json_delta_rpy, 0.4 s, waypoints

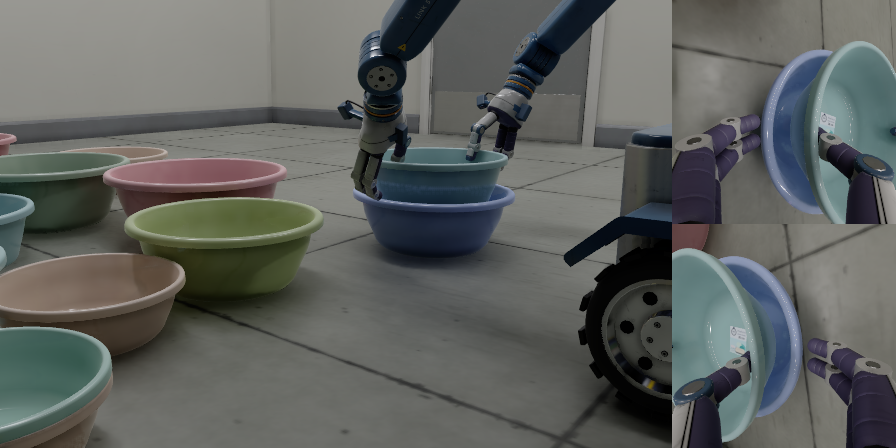R 687 -306 153, 25 43 -87, -9 -88 -46, 50, tips 0 -34 145, 12 33 146, -12 33 146. L 716 -18 150, 33 -50 -80, -10 -86 50, 50, tips 0 34 146, 12 -33 146, -12 -33 147. Camera 70 878 330, 63 -75 -23, -77 -64 0

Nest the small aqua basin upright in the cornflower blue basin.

{"right": {"position": {"x": 0.6, "y": -2.2, "z": -47.0}, "rotation": {"roll": 0.2, "pitch": -0.2, "yaw": -0.2}, "grip": 0.27, "thumb": {"thumb_x": 0.0, "thumb_y": 16.8, "thumb_z": -4.0}, "index": {"index_x": 0.0, "index_y": 0.1, "index_z": 0.0}, "middle": {"middle_x": 0.0, "middle_y": 0.1, "middle_z": 0.0}}, "left": {"position": {"x": 2.1, "y": 6.8, "z": -46.7}, "rotation": {"roll": -0.3, "pitch": -0.1, "yaw": 0.4}, "grip": 0.28, "thumb": {"thumb_x": 0.0, "thumb_y": -14.6, "thumb_z": -3.6}, "index": {"index_x": 0.0, "index_y": -0.3, "index_z": 0.0}, "middle": {"middle_x": 0.0, "middle_y": 0.4, "middle_z": -0.2}}}
